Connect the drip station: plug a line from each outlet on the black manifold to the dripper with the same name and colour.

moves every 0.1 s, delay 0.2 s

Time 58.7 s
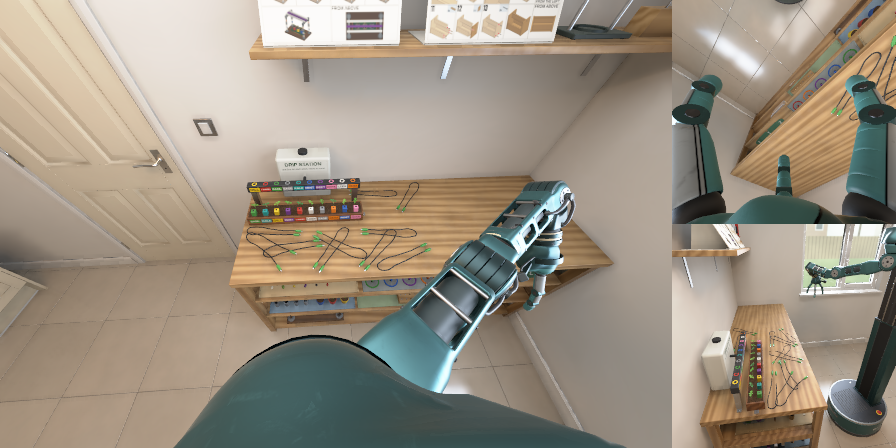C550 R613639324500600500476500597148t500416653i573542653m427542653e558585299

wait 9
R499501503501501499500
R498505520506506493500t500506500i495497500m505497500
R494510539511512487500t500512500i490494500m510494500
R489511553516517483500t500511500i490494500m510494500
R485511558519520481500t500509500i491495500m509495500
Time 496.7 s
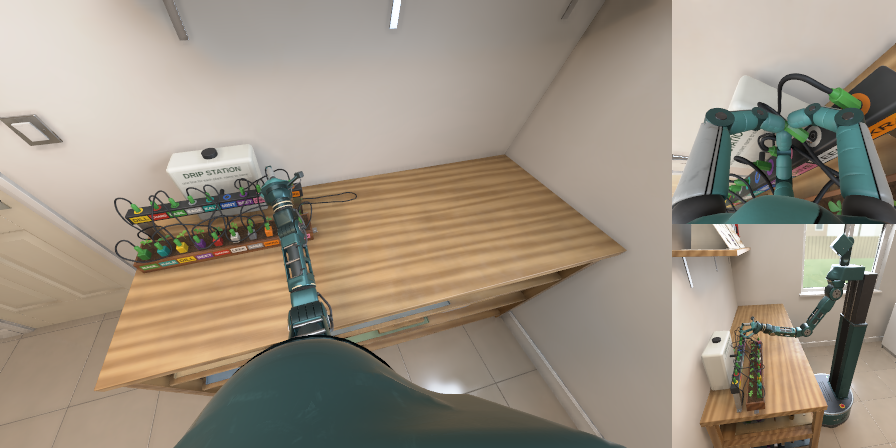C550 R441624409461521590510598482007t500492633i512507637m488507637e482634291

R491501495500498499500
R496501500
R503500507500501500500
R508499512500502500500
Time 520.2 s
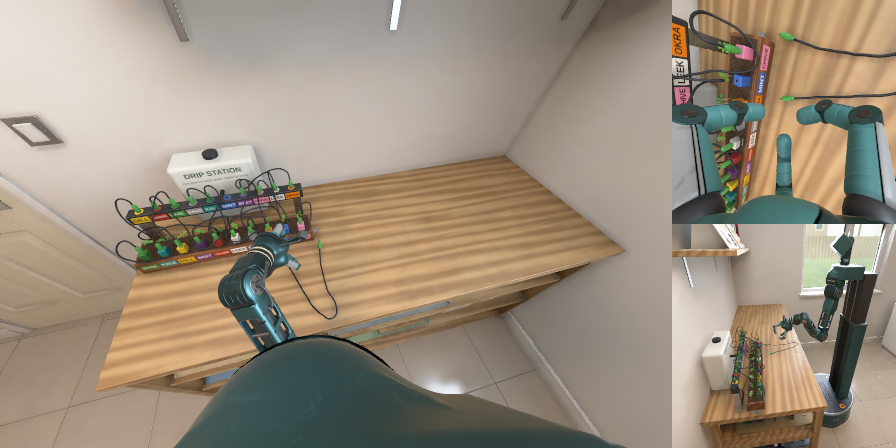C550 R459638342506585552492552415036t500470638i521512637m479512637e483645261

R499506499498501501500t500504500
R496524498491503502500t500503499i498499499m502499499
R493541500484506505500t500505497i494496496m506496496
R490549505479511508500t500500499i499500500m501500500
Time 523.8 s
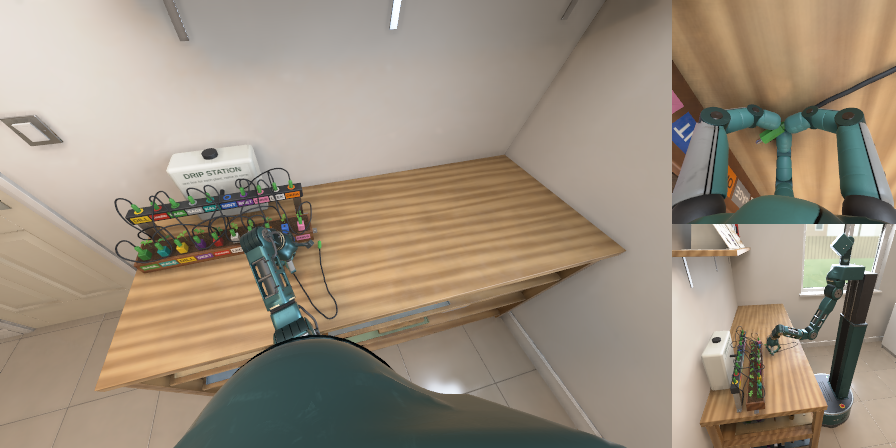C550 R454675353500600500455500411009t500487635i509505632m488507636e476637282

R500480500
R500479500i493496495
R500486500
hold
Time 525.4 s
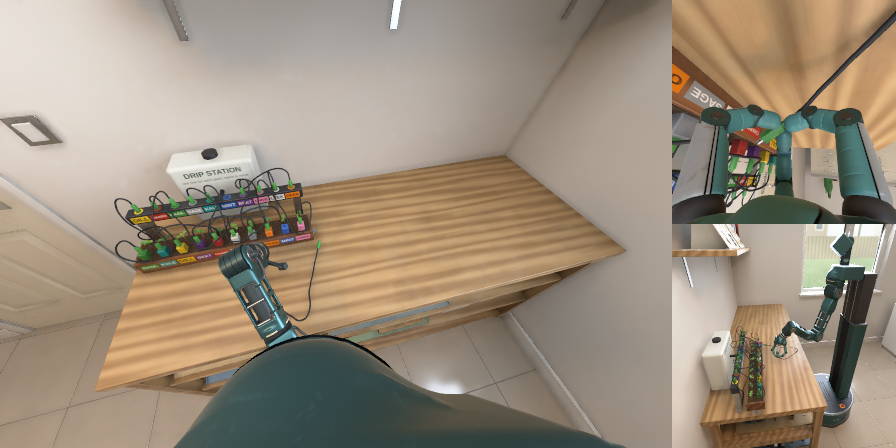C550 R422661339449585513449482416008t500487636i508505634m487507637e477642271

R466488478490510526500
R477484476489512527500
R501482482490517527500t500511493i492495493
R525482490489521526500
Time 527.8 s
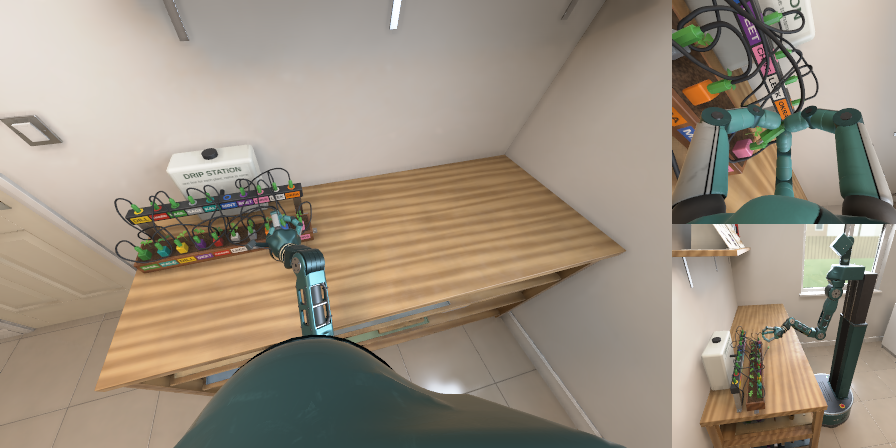C550 R453633375474508596574438525008t500487636i508505634m487507637e492646263

R496510517492502505500t500512492i490494492m517490487
R497508512494501503500t500510494i493496494m514492490
R498504507
hold
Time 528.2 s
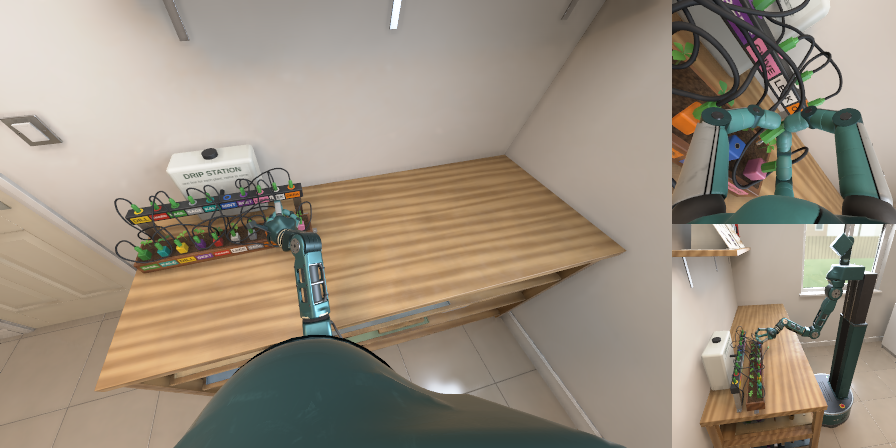C550 R450637385477519595583453530008t500487636i508505634m488507637e490642275

hold
hold
R500504501
R500509503
R499511504499500501500
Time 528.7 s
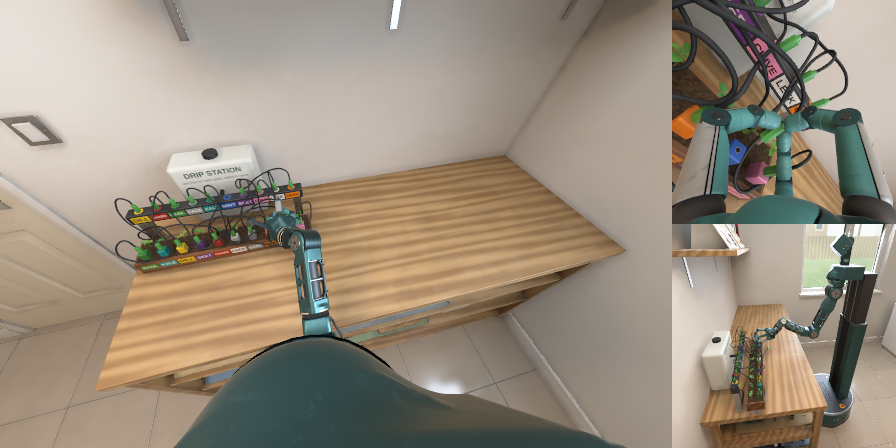C550 R450638387477520595583454530008t500487637i508505634m487507637e489642277

R499510503
R500509502
R500510500
R500510500
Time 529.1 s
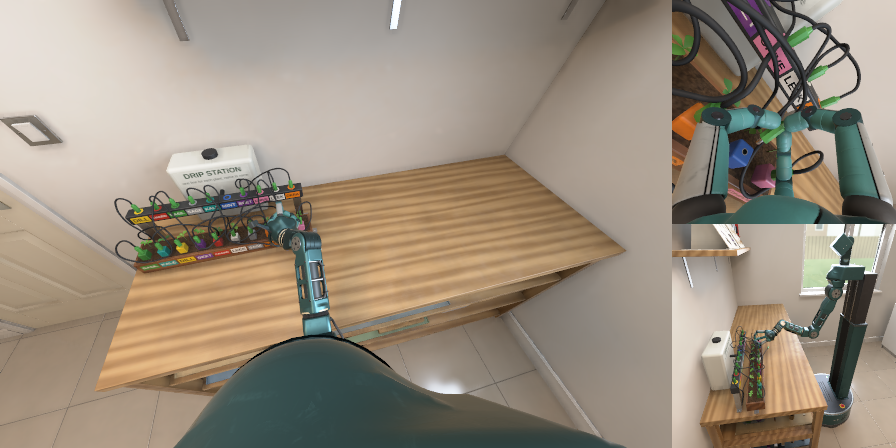C550 R450642388476521595584455531008t500487637i508505634m487507637e489642277

R499508500
R499506500
R499506499
R500505496t500511493i492495493m515491489
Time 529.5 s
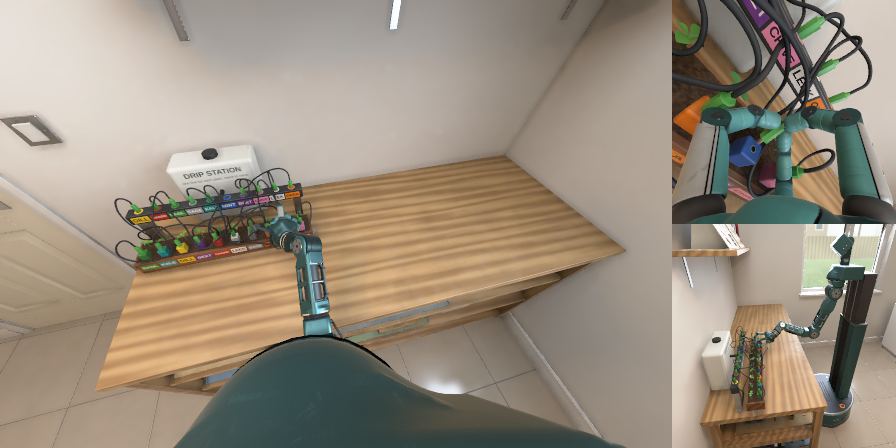C550 R450646388476521595584455531008t500487637i508505634m487507637e489642276

R501505493t500512492i490494492m516491488
R502506491t500513490i488493490m518490485
R502507490t500514490i488493489m519489485
R502507489
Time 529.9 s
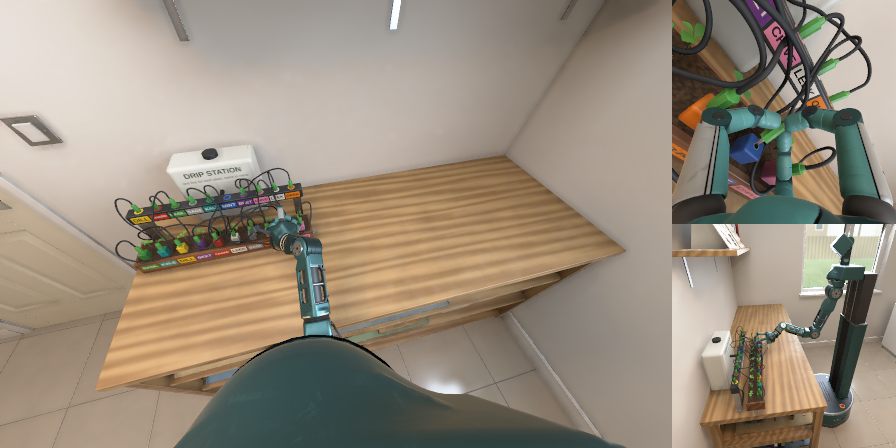C550 R450647387476521595584455531008t500487637i508505634m488507637e490642275

R502509487499500500500i487493489
R502513488
R502517490t500515489m520489483
R501521492
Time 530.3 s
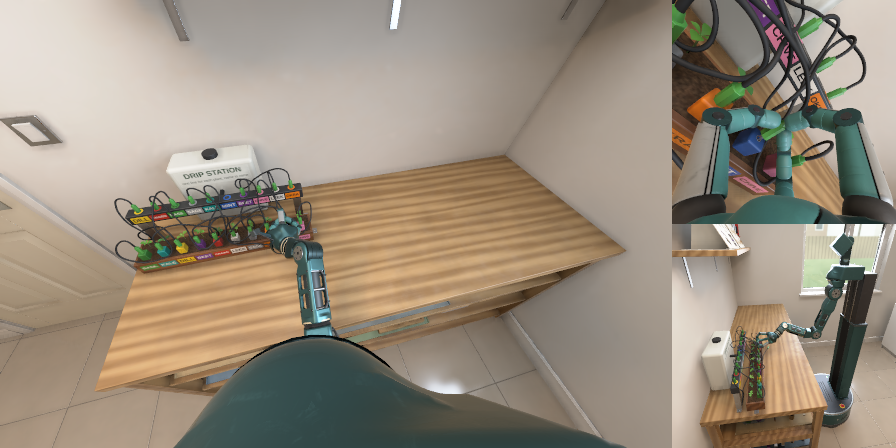C550 R451646384477518595584454529009t500487638i509505635m488507638e490643272

R501524492
Rt500516488i485491488
hold
hold
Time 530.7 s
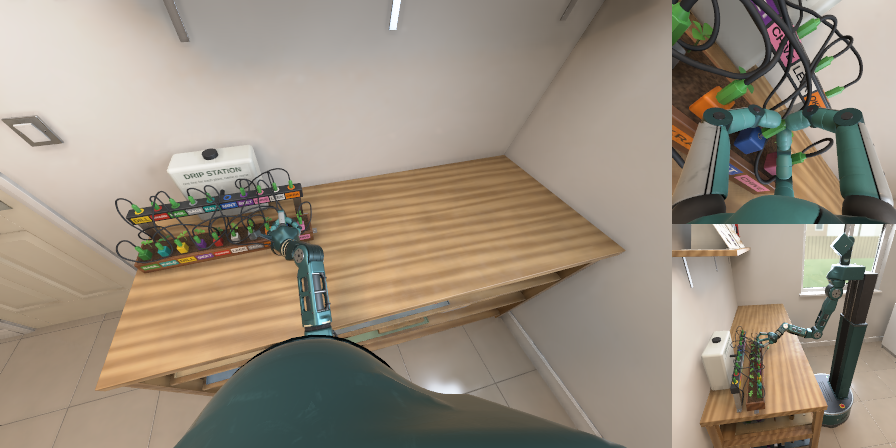C550 R451646384477516596584454528009t500487638i510506635m488507639e490644271

R501520491
R501516489m520488481
R501515488
R500514488
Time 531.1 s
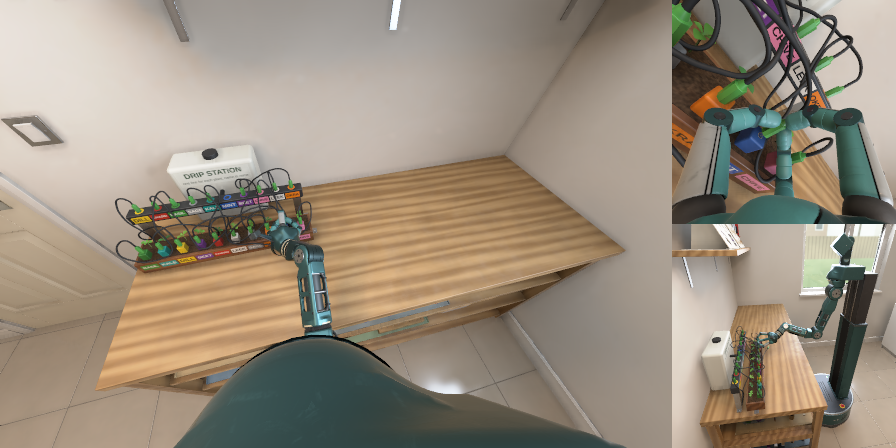C550 R451646384477516596584454528009t500487639i510506635m488507639e490644271

R500516490
R500519492
R500521493
R499523494
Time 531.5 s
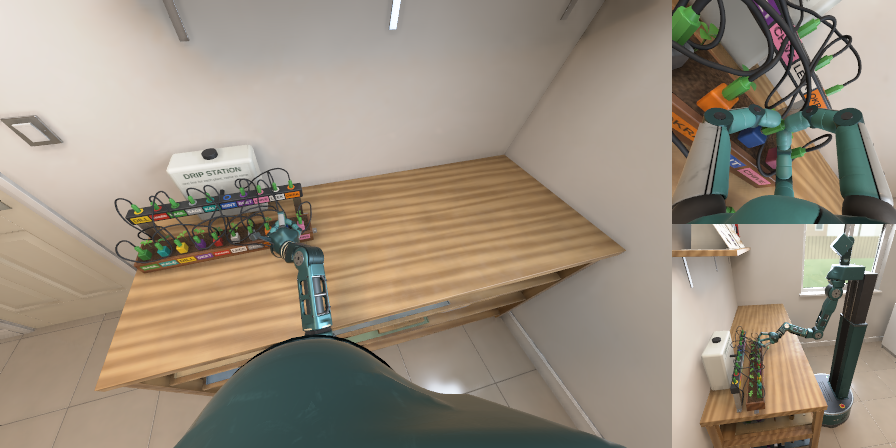C550 R451646382477517596584454528009t500487639i509505633m488507640e491644269

R499523494
hold
hold
R500512496
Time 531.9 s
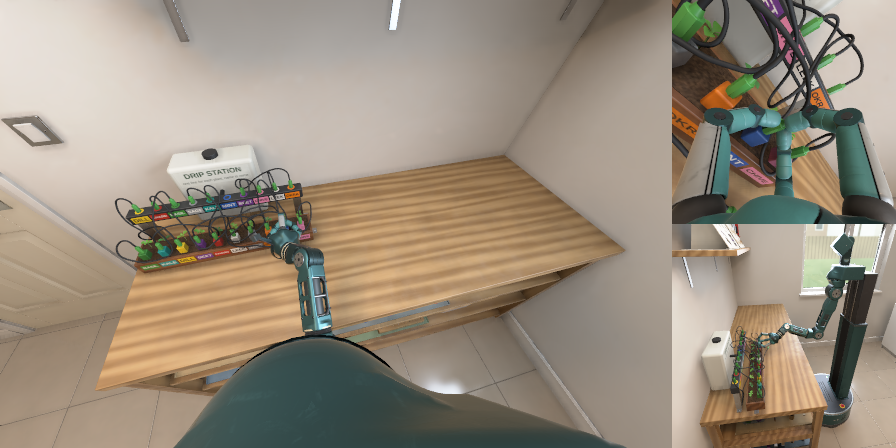C550 R451647382477516596584454528009t500487640i509505633m487507640e491645269

R500506498
R500501499
R500498500t500517486i486492490m521488480
Rt500512489i491495494m516491485
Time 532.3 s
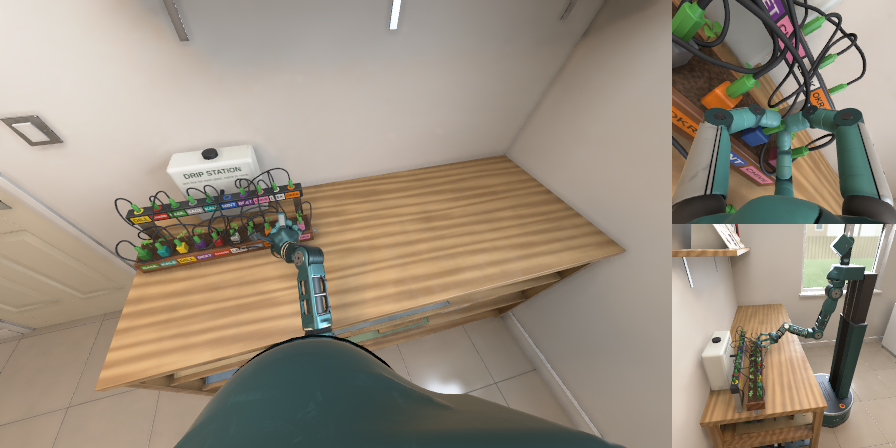C550 R451647381477519595584454530009t500487640i509505633m487507640e491644269

Rt500501494i502501500m504497492
R500499499t500494497i509505503m496502496
Rt500493498i511506505m495503497
Rt500494499i512507506m496503498
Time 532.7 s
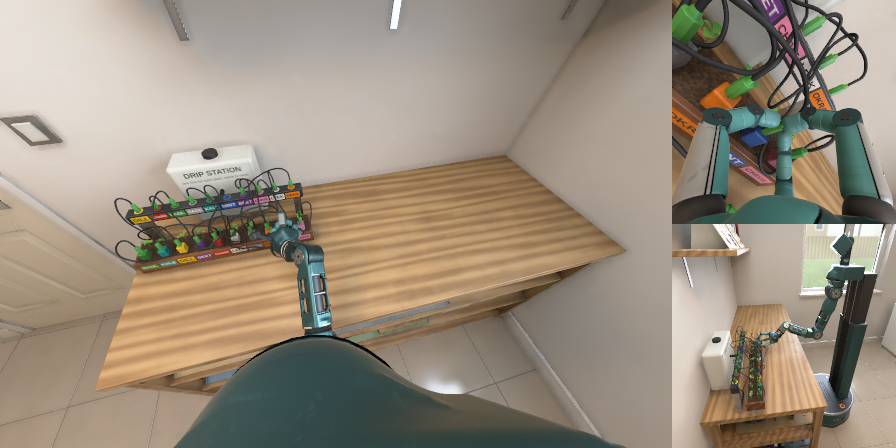C550 R451647381476520595584455530010t500485638i508504632m486508639e491644269

Rt500497500i511506505
Ri510506505m499500500
R500499501t500501500i508505504
R501497497t500501500i507504504
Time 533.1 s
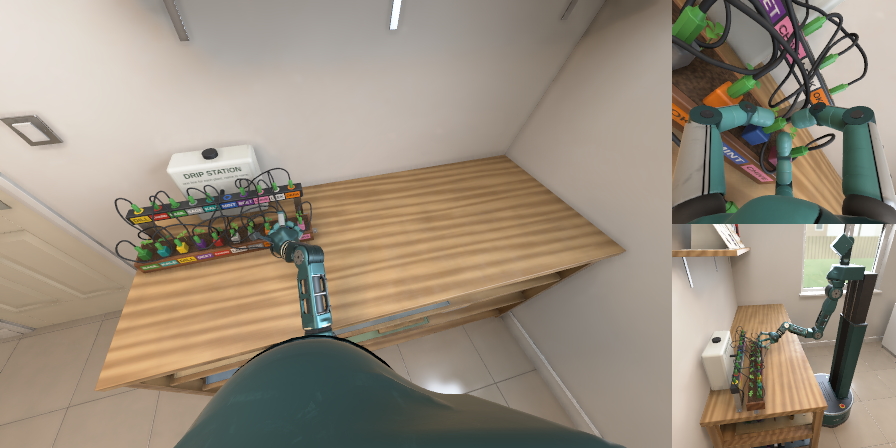C550 R451647381476521595584455531024t500479636i516509635m482510636e491644269

R502495493
R504493487
R505490481i499499500
R506487476i495497498
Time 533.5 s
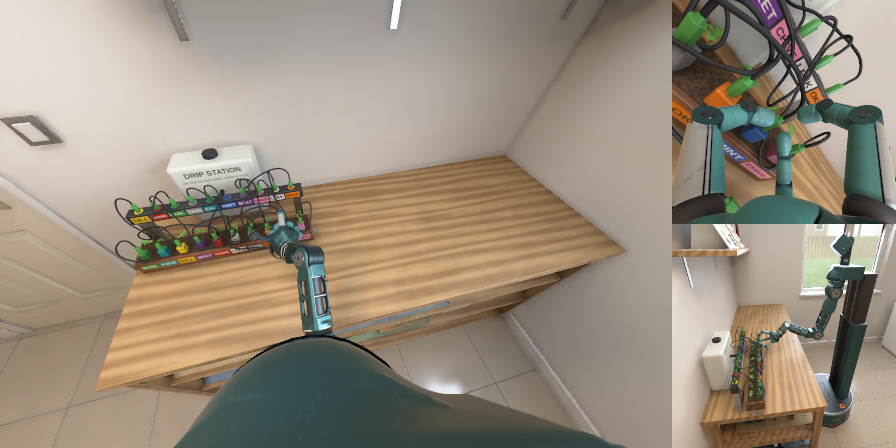C550 R452645379476520595584455530028t500480636i523513639m482510636e491645268

R507486473
R507485472i496498498
R506486475
R504492485
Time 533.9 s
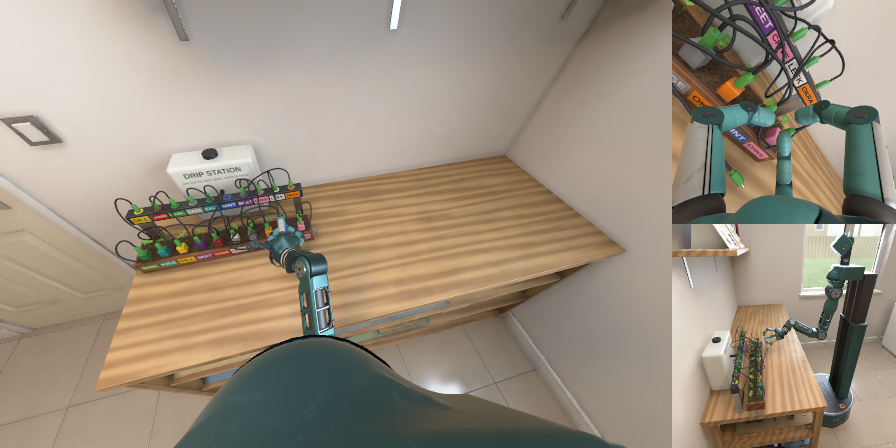C550 R455640368476521595584455531025t500480636i519511637m482510636e492646261

hold
hold
hold
hold
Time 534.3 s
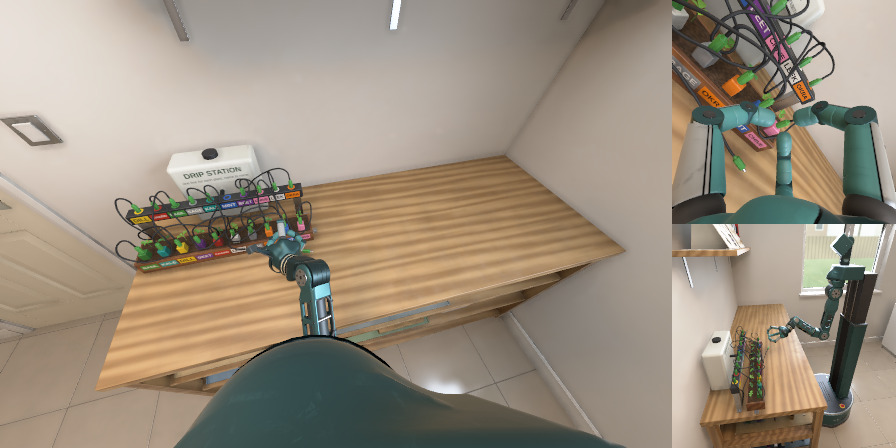C550 R456637363476521595584455531025t500480636i518510636m482510636e493647256

R503499487491506506500t500496500i503502500m497501500
R506499476482513512500t500491500i508504500m493504500
R507500473478517516500t500487503i512507504m488507504
R508501478477519517500t500487508i515508511m485509511
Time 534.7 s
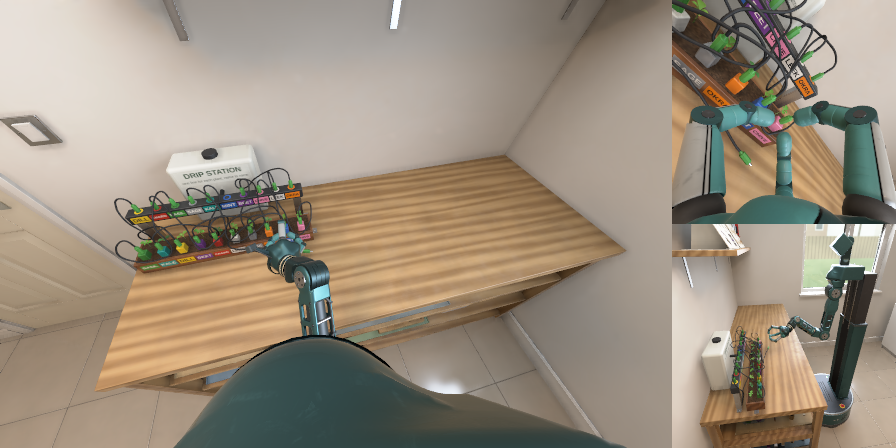C551 R457637359481528594588462529028t500478636i519511636m481511636e493647255

R509503483476521518500t500485515i514508515m486508515
R510505487476522518500
R511507491477522518500t500494507
R512508493478523517500
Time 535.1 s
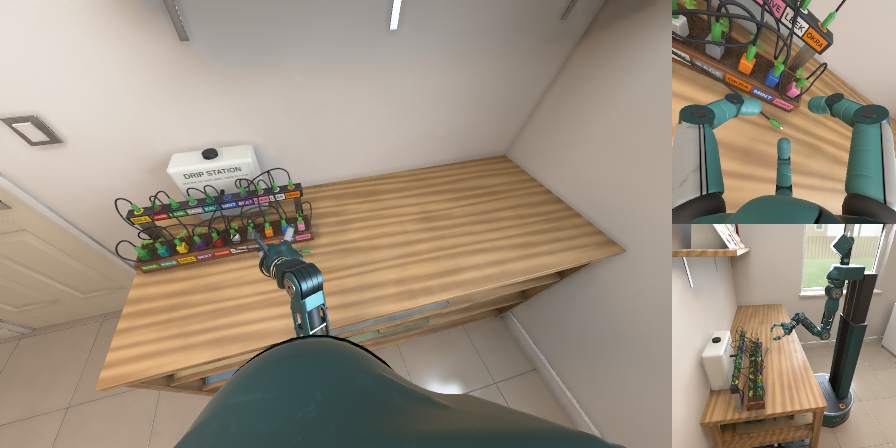C550 R461638350496555583599493510067t500460648i537521649m464521649e493647254

R513509496478524517500
R513509498479525517500
R512510501479525516500t500499500
R512511503479526516500
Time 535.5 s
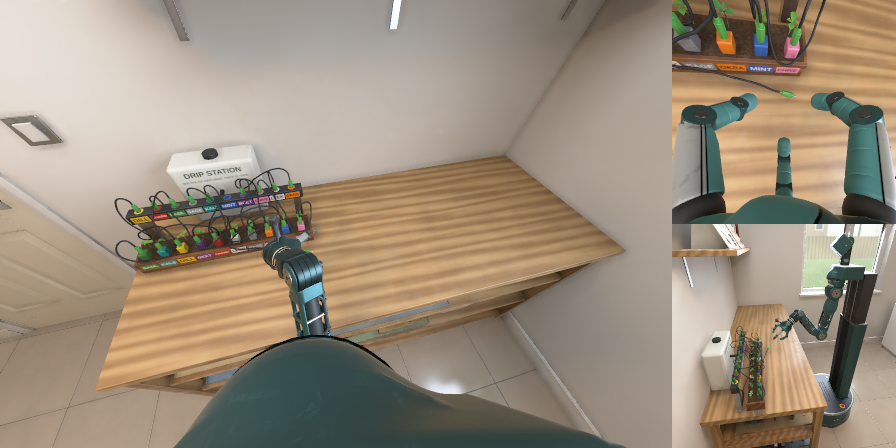C550 R467642347503579561595516474071t500456652i538522652m462522652e492646261

R513511504480527515500
R514513506480526513500
R515521516480521509500
R514528526479515505500
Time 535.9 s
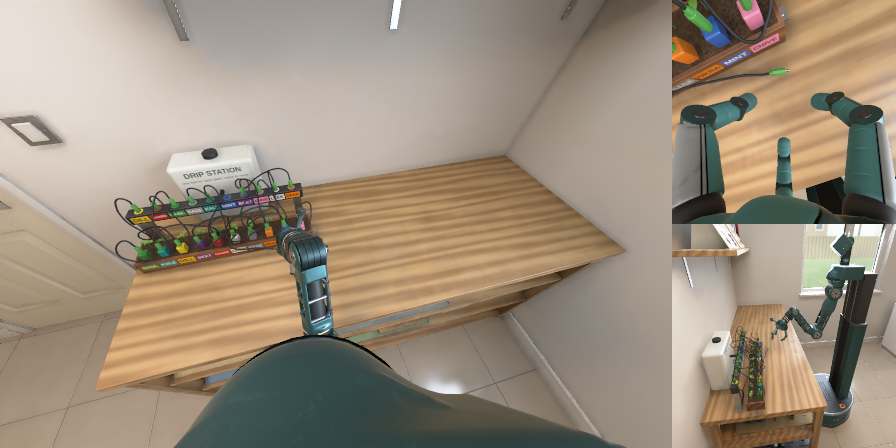C550 R472647348502594533573522435072t500456652i538522652m462522652e491644270

R507525531481508501500
R498519529485502499500
R495514520489500498500
R497510510493500499500
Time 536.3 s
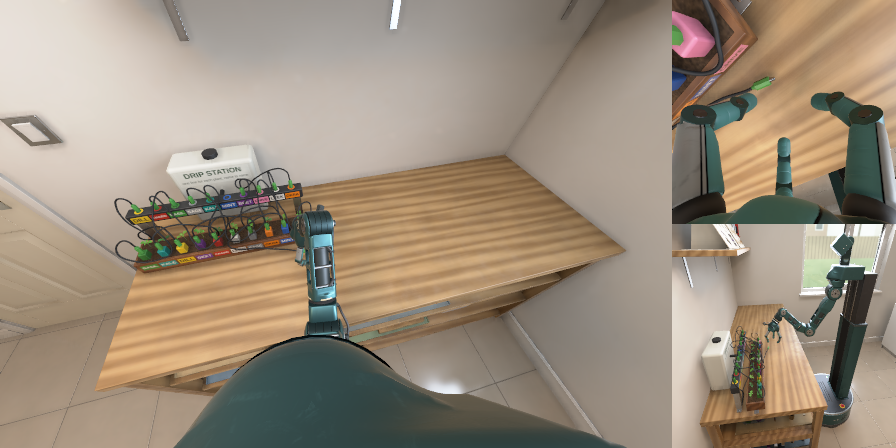C550 R476658357500600504558504419072t500456652i538522652m462522652e491638284

hold
hold
R500500500
hold
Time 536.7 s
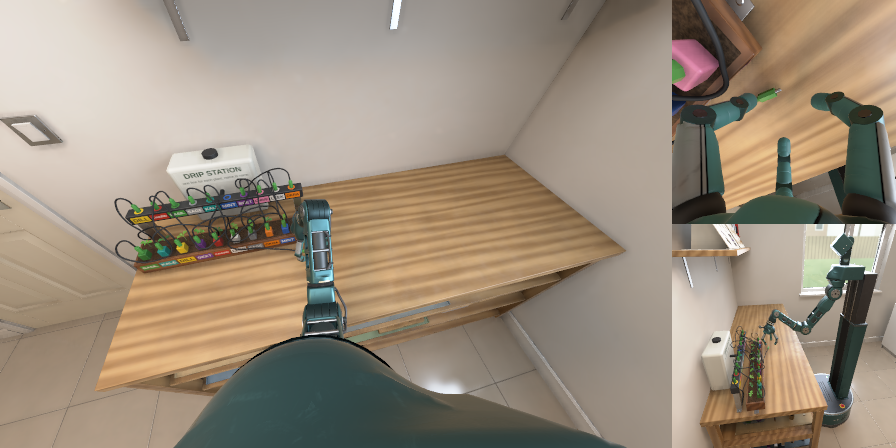C550 R475661361501600495558496419072t500456652i538522652m462522652e490634292

R500502500
R500510499
R500518499
R500519499
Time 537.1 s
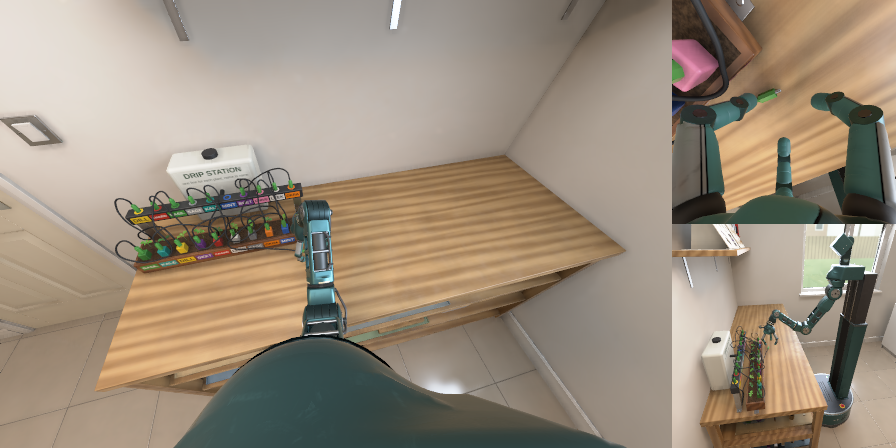C550 R475662361501600496558496419072t500456652i538522652m462522652e490634292

R500516500
R500512500
R500508499
R501506495499500499500
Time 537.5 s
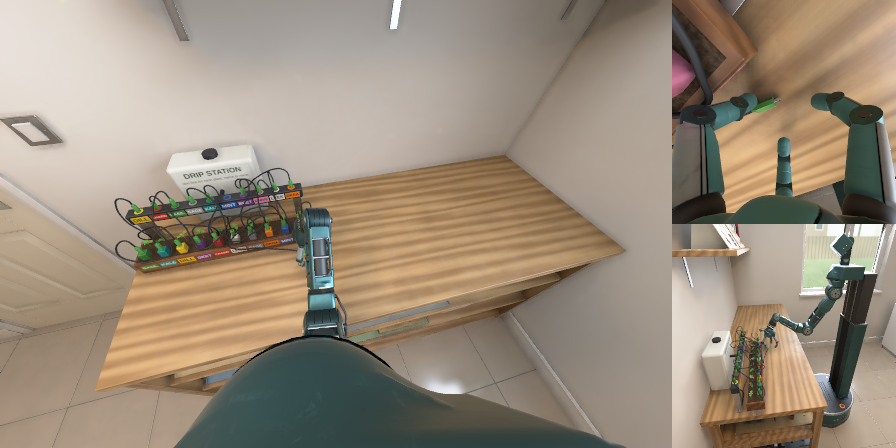C550 R475669361501600496558496419072t500455652i538522652m462522652e491636289

R500504492
R499502486t500501500
R498500480
R498500475
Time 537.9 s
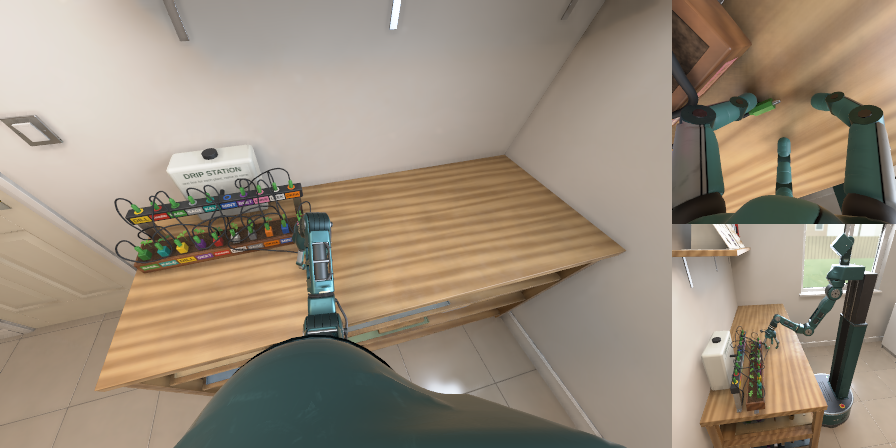C550 R475671359501600496558496419072t500455652i538522652m462522652e491637287

R497499473
R496500473
R495500473
R495500475
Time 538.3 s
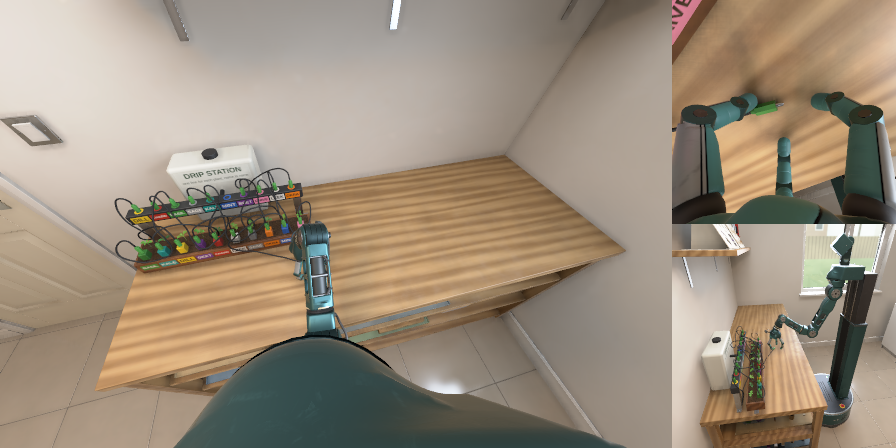C550 R474671348501600496558496419072t500456652i538522652m462522652e491641279

R495500478
R496501484
R498500491
R499498500
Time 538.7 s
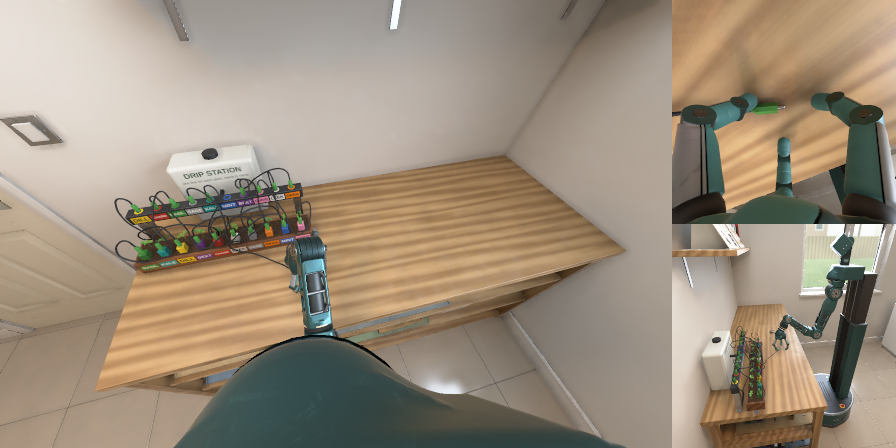C550 R472671338502600496558495419072t500456652i538522652m462522652e491644270

R500495506t500503496i497498496m502499496
R501489508t500505493i495497493m504498493
R501485507500499500500t500506491i494497490m506497490
R499488505500495501500t500508490i492495488m509495488
